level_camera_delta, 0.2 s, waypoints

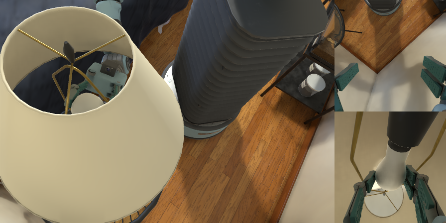R -79 464 197, -13 -60 -78, 95 14 -27, 58. L 592 450 190, 0 100 0, 98 0 20, 120. Camera 1534, 14 91 38, 99 -15 0

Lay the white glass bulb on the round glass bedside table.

R501497505496500501496 L500500500
